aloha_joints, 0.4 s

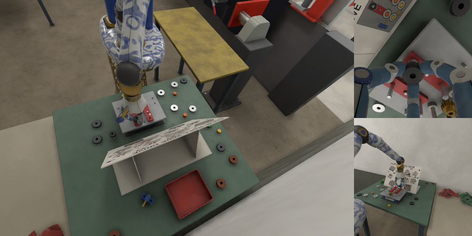R joints -4 37 -26 96 20 51 139, 540 -123 99, 1 0 -100, -98 -19 -1, 25, tips 0 -21 146, 18 9 146, -17 10 146. Torso joints 575. Base. Camera 914 -190 725, -42 31 -85, 42 90 12
[-0.073, 0.648, -0.450, 1.667, 0.347, 0.896, 2.432, 0.17, 0.000, -0.021, 0.146, 0.018, 0.009, 0.146, -0.017, 0.010, 0.146, 0.575, 0.000, 0.000, 0.000]

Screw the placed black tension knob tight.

[-0.082, 0.651, -0.458, 1.663, 0.343, 0.905, 2.454, 0.23, 0.000, -0.025, 0.146, 0.022, 0.012, 0.147, -0.022, 0.013, 0.146, 0.575, 0.000, 0.000, 0.000]
